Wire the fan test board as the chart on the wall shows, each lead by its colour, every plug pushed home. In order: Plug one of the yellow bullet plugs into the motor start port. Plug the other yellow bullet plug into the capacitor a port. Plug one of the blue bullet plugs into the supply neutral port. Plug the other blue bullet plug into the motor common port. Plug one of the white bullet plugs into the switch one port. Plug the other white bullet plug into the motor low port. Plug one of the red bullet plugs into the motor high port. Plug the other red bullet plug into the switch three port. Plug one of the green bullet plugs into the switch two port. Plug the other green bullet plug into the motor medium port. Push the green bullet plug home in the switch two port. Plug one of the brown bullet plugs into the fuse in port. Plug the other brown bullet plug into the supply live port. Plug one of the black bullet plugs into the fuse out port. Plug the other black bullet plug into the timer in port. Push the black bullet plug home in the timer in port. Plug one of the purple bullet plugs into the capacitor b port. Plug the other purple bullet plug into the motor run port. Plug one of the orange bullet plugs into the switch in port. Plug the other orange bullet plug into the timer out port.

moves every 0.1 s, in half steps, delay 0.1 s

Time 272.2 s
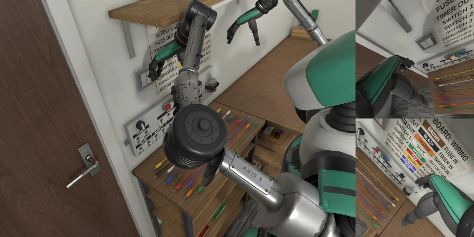C540 R560600487501600500410501543096t515488623i521606624m504606625r487607622l472604602e638610460 L487593414500600500590500457096t515512623i521394624m504394625r487393622l472396602e498574323

hold
Lm500502500
Li498500500m500519499r500511501l500502501
Li496500500m500544485r500542494l502524507
Li495500500m501555462r502563467l506554496
Lm502541456r503551448l507561468
Li498500500m502517469r502523457l505538455
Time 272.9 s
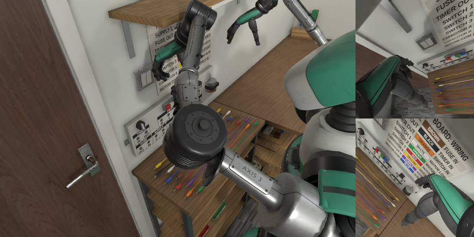C540 R560600487501600500410501543096t515488623i521606624m504606625r487607622l472604602e638610460 L487593414500600500590500457076t515512623i517395624m505448599r488450602l476438605e498574323

Ll501510466
Lm500501494l500499484
Lm500500496r500500498
Rm500498500 Lm500500497r500499496l501500496
Ri498500500m500481499r500489501l500498501 Lr500500498
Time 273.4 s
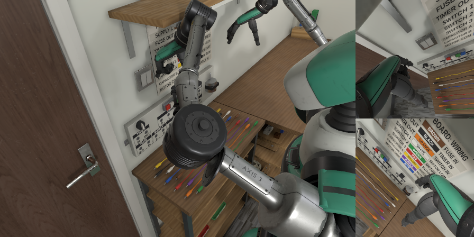C540 R560600487501600500410501543096t515488623i521606624m504606625r487607622l472604602e638610460 L487593414500600500590500457072t515512623i515394624m506456575r490460570l478461561e498574323

Ri496500500m500456485r500458494l502476507 Lr500500498
Ri495500500m502445462r502437467l506446496 Lr500500498
Rm502459456r503449447l507439468
Ri498500500m502483469r502477457l505462455
Rl501489465
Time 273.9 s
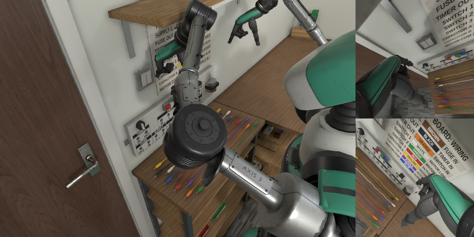C540 R560600487501600500410501543071t515488623i516604624m506544581r490539574l479538577e638610460 L487593414500600500590500457072t515512623i515394624m506456575r490460566l479461559e498574323

Rm500499494r500500496l500500486
Ri500499500m500500496r500501495l500501494
R496506496t500506501i500494501m500500497 L498506496t500494502i500505502
R488516492t500511501i500489501 L494518489t500489501i500511501
R487522490t500512501i500486501 L491524486t500489501i500511501
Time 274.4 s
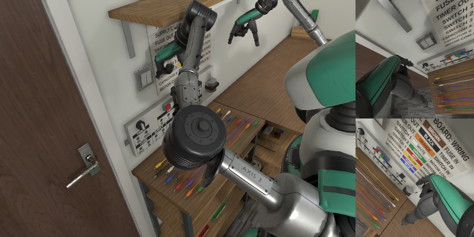C540 R559602486501600500410501543063t515494624i516599625m506544575r490540566l478539560e638611460 L487594413500600500590500457064t515507625i515400625m506456575r490460566l479461559e497575322

R487522490t500513500i500486500 L491522486t500489500i500511500
R490516493t500513500i500487500 L494516492t500489500i500512500
Rt500513500i500487500 L498508496t500488500i500513500
Rt500513500i500487500 Lt500488500i500512500
Rt500511500i500488500 Lt500489500i500512500
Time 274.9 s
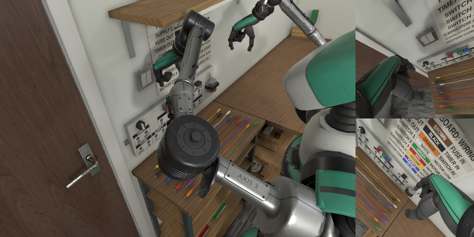C540 R557605485501600500410501543035t515512624i516579625m506544575r490540566l478539560e639612459 L485598411500600500590501457039t515490625i516418625m506456575r490460566l479461559e495577319

Rt500509500i500488500 Lt500490500i500512500
Rt500509500i500490500 Lt500491500i500512500
Rt500509500i499495500 L499500499t500491500i500507500
Rt500501499i500497499 L497506503499504501500t500490500i500505500
Rt501512497i502486496m500500498r500500498l501500498 L495516506499508501500t500497499i500504499
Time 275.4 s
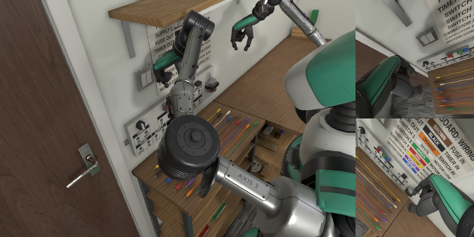C540 R557605485501600500410501543012t515526624i515564625m506544575r490540566l478539560e639612459 L485598411499600500590501456014t515474625i516434626m506456575r490460566l479461559e495577319

Rt500503500i500499500m500500499r501500500l501500500 L493526507499510501500t501487496i502516495m500500498r500499498l500500499e487528505
Rr500500501 L490534507497514503500t500497500i500502500m500500499r500499500l500500501e482542505
R499500499i499506502m500500501r500500501 L488542510497518506500t501489498i501508498m500500499r500500499l500500499e480552506
Rt501510497i502489497m500500499r500500498l500500499 L485548510497520506500t499505502i498493503m500500501r500500501l500500501e480558506
Rt500501500i500501500m500500501r500500499l500500499e500502500 L483556512496522507500t499503501e480566503
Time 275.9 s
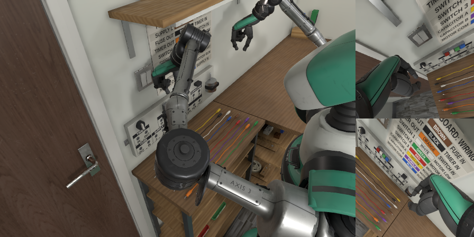C540 R557606485501600500410501543008t515530624i516562625m506544574r490540566l479539560e639612459 L483607414496600498584502446000t516464623i517444624m506456573r490460565l479461559e492585320

Ri499503501 L483560512497524509500r500500501e482574499
Rr500500501l500500501 L483566512499524510500i500498500e484582499
L482570508500524511500e489592498
L480572503500524514500e494604495
L479574499499524516500e500606489
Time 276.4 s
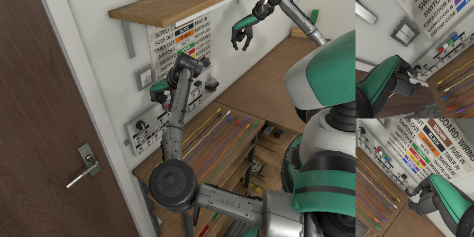C540 R557605485501600500410501543007t515531624i515562626m506544575r490540566l479539560e639612459 L477624416487599497569507428007t515469624i516438625m506456574r490460566l478461560e488606320

L476576494499520516500e507606484
L473576488499518518500e516608480
L471576481498514520500e525608477
L471576470496510521500e533606474
L471576461494508521500e541602468
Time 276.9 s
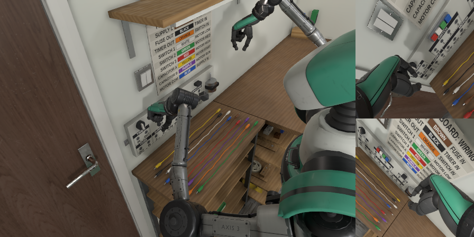C540 R557606485501600500410501543007t515531624i515562626m506544575r490540566l479539560e639612459 L469647412469595499553516417007t515469624i516438625m506456574r490460566l478461560e492640315

L470574453491506522500e547596465
L470572444488502522500e553588462
L471572437485498522500e558582461
L474566431484496523500e560570460
L478564427481496520500e560562460
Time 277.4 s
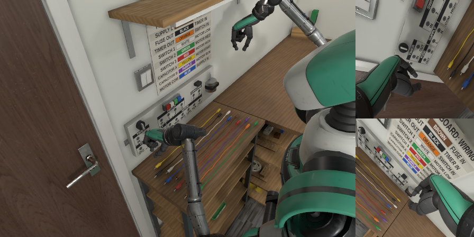C540 R557605485501600500410501543007t515531624i515562626m506544575r490540566l479539560e639612459 L460666396451587489549517414007t515469624i516438625m506456574r490460566l478461560e507663304

L482556426479496519500e560554463
L486550427478496518500e558544464
L489546430476494516500e556536467
L492538432478494515500e549528472
L495532441481496512500e543522475
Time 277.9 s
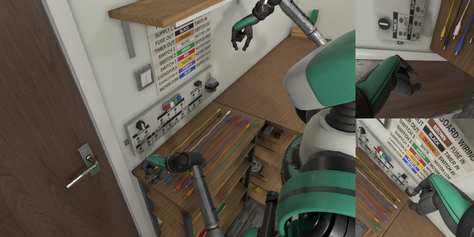C540 R557605485501600500410501543007t515531624i515562626m506544575r490540566l479539560e639612459 L456678378441576472550508414007t515469624i516438625m506456574r490460566l478461560e519673296

L497526451483496509500e536516479
L500518462486496506500e528512485
L501512473490498505500e518508490
L501506484494498503500e510504495
L500502494e503502500
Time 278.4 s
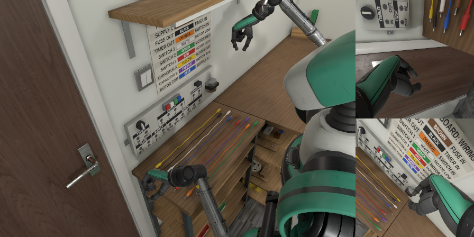C540 R557606485501600500410501543007t515531624i515562626m506544575r490540566l479539560e639612459 L456683366437567461552500415007t515469624i516438625m506456574r490460566l478461560e529678290

Le501500501
hold
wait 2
R501502501
R504508507
R508518515500502500500
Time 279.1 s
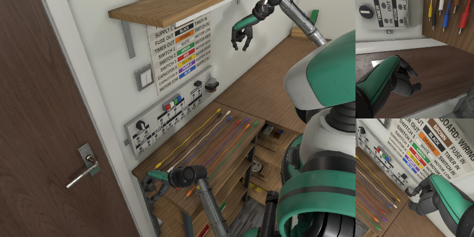C540 R557606485501600500410501543007t515531624i515562626m506544575r490540566l479539560e639612459 L456683366437567461552500415007t515469624i516438625m506456574r490460566l478461560e529678291

R512528522499504499500e505516494
R514540526499506499500e507528493
R515550531499506499500e512534490
R517562535497504497500e510534490
R517576535e510544487
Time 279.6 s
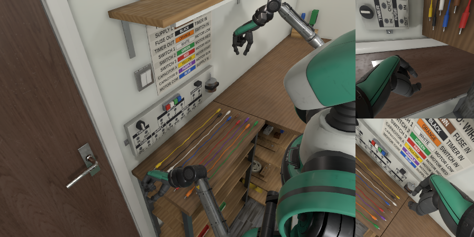C540 R560616492502600498412503547007t515531624i515562626m506544575r490540566l479539560e642619457 L456683366437567461552500415007t515469624i516438625m506456574r490460566l478461560e529678291

R512588531497502497500e507554484
R505600524496500496500e502558483
R496610516494496497500e499564480
R485618505496494499500e492570479
R476628496501492493500e484576476
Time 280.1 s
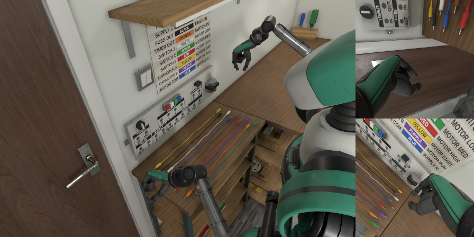C540 R562643498505600493411507546007t515531624i515562626m506544575r490540566l479539560e642635452 L456683366437567461552500415007t515469624i516438625m506456574r490460566l478461560e529678291

R470638491514490485500e481574474
R466642484526486478500e481572468
R460634473533480476500e476572464
R446614458538476480500e472568463
R435594444538472486500e469566460
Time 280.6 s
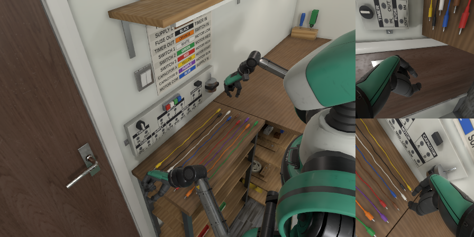C540 R554675495519598509408514537007t515531624i515562626m506544575r490540566l479539560e637650446 L456683366437567461552500415007t515469624i516438625m506456574r490460566l478461560e529678291

R424572434539468490500e465562459
R416548426538466495500e462556459
R413526418537466502500e463548460
R413508415536468506500e465542461
R418492415531470508500e465536464
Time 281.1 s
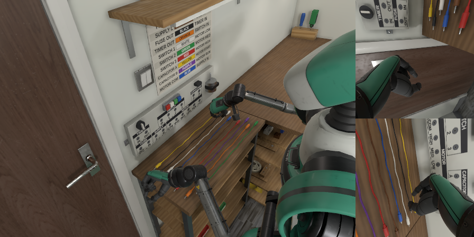C540 R533692479517587547402512514007t515531624i515562626m506544575r490540566l479539560e627666436 L456683366437567461552500415007t515469624i516438625m506456574r490460566l478461560e529678291

R425480419530472509500e467530468
R435476426526476511500e471524473
R446474435522480509500e475520477
R457474446517484508500e480514481
R471478461512488508500e487508488
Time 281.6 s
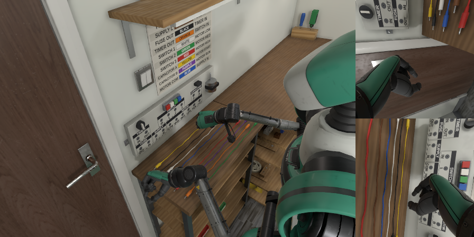C540 R512686457496570571400503491007t515531624i515562626m506544575r490540566l479539560e617674427 L456683366437567461552500415007t515469624i516438625m506456574r490460566l478461560e529678291

R484486476506492505500e493506493
R491494489503496503500e497502497
R497498497
hold
hold
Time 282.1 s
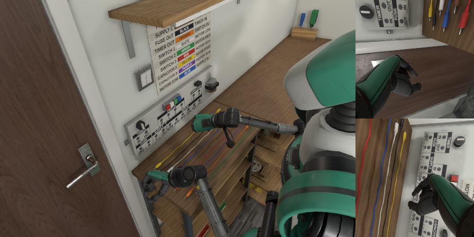C540 R508683453490567574401500487007t515531624i515562626m506544575r490540566l479539560e616675426 L456683366437567461552500415007t515469624i516438625m506456574r490460566l478461560e529678291

hold
B499497494
B498490479
B495482461
B493475448
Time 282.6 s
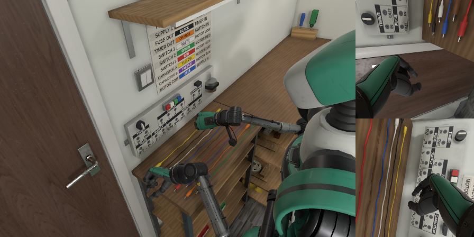C540 R515683458494567574400500491007t515531624i515562626m506544575r490540566l479539560e620675427 L458684373435567464549501413007t515469624i516438625m506456574r490460566l478461560e529678294

B492472440
B492471438
B492474444
B494480456
B497488472
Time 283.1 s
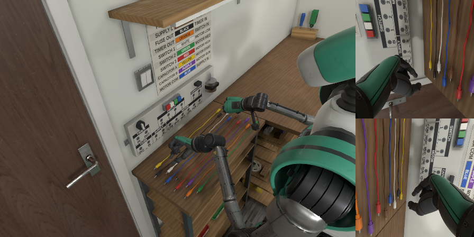C540 R552684482509567573401500512007t515531624i515562626m506544575r490540566l479539560e647675429 L479683411429567478530500404007t515469624i516438625m506456574r490460566l478461560e531678317

hold
hold
hold
hold
hold
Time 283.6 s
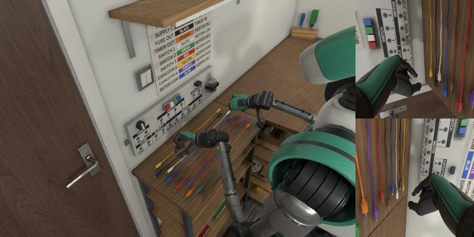C540 R557683484511567573401500515007t515531624i515562626m506544575r490540566l479539560e653675428 L482684416428567481526500404007t515469624i516438625m506456574r490460566l478461560e531678323

hold
hold
hold
R492504512503508500500 L492502500500492503500
R482512527506518500500 L483506501499482504500
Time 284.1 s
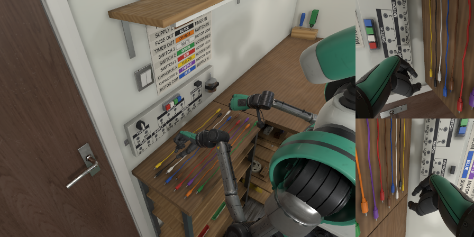C540 R557684485513566574402500517007t515531624i515562626m506544575r490540566l479539560e652675428 L482684416428566479529501404007t515469624i516438625m506456574r490460566l478461560e532678323

R471518539506528500500 L473510502499472507500
R465520546508532500500 L466512504499466507500e490492540
R463522551511534500500 L463514507497464509500e469480542
R462522552511536500500 L462518508499464510500e459472544
R462522552511536500500 L458528515499464510500e461468554
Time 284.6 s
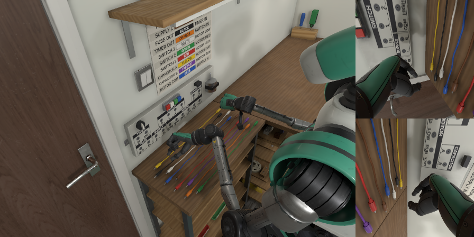C540 R550689496532562572409498542007t515531624i515562626m506544575r490540566l479539560e636678428 L474686416432562459553502415007t515469624i516438625m506456574r490460566l478461560e529676331

R462524552510536498500e417482524 L453538524497464509500e475468564
R458534554508530500500e426468543 L447548533499470507500e492468575
R456540555507524501500e432458549 L447552538500478506500
R465540544504514501500e447462541 L459546535500488503500
R474530530503506500500e466470531 L471534528501496501500
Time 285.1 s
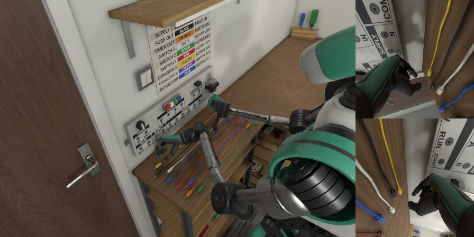C540 R538698511553556564425495566007t515531624i515562626m506544575r490540566l479539560e611670437 L461699424442556440574505433007t515469624i516438625m506456574r490460566l478461560e524665353

R488518516501502501500e484484517 L483518515
hold
hold
hold
L500500500500500500500
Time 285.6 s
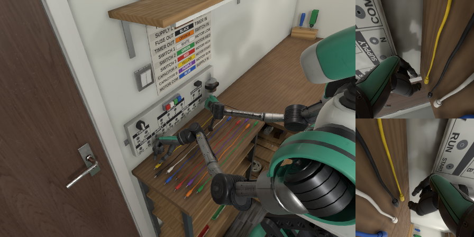C540 R537701513553556564426494567007t515531624i515562626m506544575r490540566l479539560e609668439 L459701426442556441574506433007t515469624i516438625m506456574r490460566l478461560e524664355

hold
R501508499 L503506500
R500520497500496500500 L504520498
R500528497 L503528497
R501528499500496500500 L503528497500498500500
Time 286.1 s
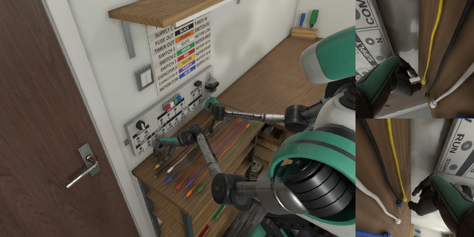C540 R537704513552556565425494565007t515531624i515562626m506544575r490540566l479539560e610669438 L459705425442556441574506433007t515469624i516438625m506456574r490460566l478461560e525664356

R499526499 L501524499
R500522500 L500518500
R500512500 L500512500
hold
R501508501 L500508497499500499500t504500500
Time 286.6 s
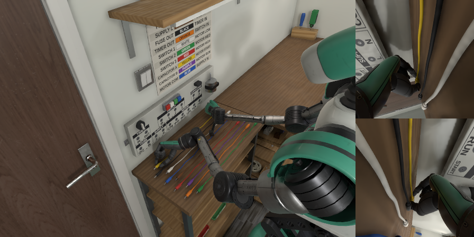C540 R536708512551556566424494564006t512532624i515562626m506544575r490540566l479539560e610669438 L459708425442556440575506434007t512469624i515438625m506456574r490460566l478461560e526663357

Rt505498501
Lt505501500
R503506500t507498502
Rt505501501i500497500 Lt504499501i500502500
Rt504505501i501494500 Lt503496501i501505500
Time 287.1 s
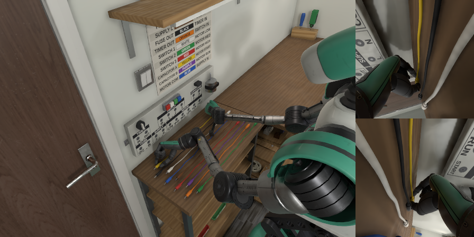C540 R536708512551556565424494564005t512533624i515562626m506544575r490540566l479539560e609669438 L459708425442555440575506434007t512469624i515437625m506456574r490460566l478461560e526663357

Rt503506500
Rt503506500i501493500 L499508499t503494500i501507500
Rt502504499i501495499m500500499 Lt503493499i501508499
Rt503508497i502490496m500500498r500500498l500500498 Lt502493499i501509499
R503506503499500499500t503513495i502486494m500500497r500500497 Lt502498500
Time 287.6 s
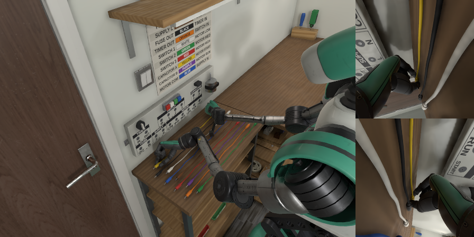C540 R536708512551556566424494564001t513536625i515559627m506544574r490540566l479539560e610669438 L459708426442555440575506434002t513464625i515440627m506456574r490460566l478461560e526663357

Ri503485494m500500497l501500497 Lt503494498i502510497m500500499r500500499l500500499
Rm500500497r500500497l501501497 Lt503490497i503514495m500500497r500500497l501500497
Rm500500497r500500497 Lt503487495i503517493
Rm500500497r500500497l500500498 Lt503488496i503517494m500500497r500500497l501499497
Rm500500497r500500497l500500498 Li503517494m500500497r500500497l501500497
Lm500500497l500500498
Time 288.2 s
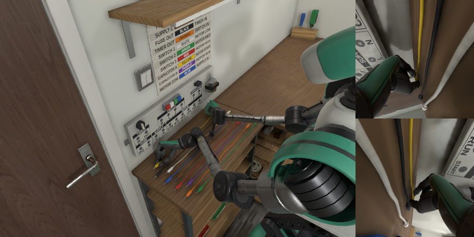C540 R536708512551556566424494564000t514537624i516559626m506544569r490540561l479540555e610669438 L459708426442555440575507434000t513463624i515441626m506456571r490460563l479460556e526663357

R503502500m500500497r500501497l500501498 L501506496m500500497r500500497l500500498
R501496499 L501500496
R503480497 L504486496m500500497r500499497l500499498
R505462491499498499500t501511497i501488496m500500497r499501499l500501498 L508470494499502499500
R518450475500486497500t501507498i500492498 L521454487500512500500t501491497i502512496m500500497r500499498l500499498
